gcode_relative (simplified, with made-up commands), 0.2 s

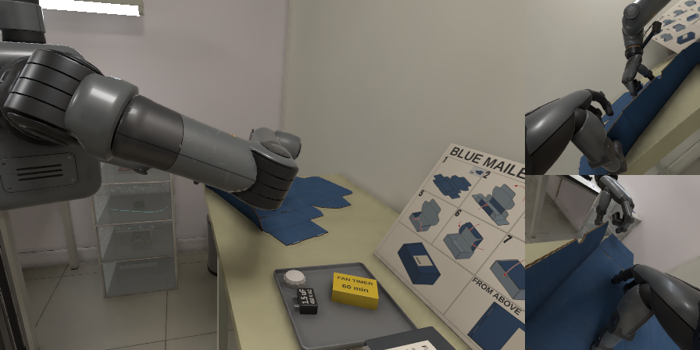R 582 59 15, 10 1 -100, 4 100 2, 72, tips 17 -14 122, 29 105 124, 6 44 75, -13 40 67. L 487 225 49, 50 -22 -84, -76 35 -55, 29, tips 18 -15 108, 27 -77 109, 6 -44 75, -13 -40 67. Base. Camera 74 -711 407, 52 79 -32, 84 -53 4

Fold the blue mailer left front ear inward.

T1 G91 G1 X0.0 Y0.0 Z0.0 A0.0 B0.0 C0.0 S56.8
T2 G91 G1 X17.4 Y1.5 Z3.2 A-0.3 B-0.8 C-7.5 S29.3
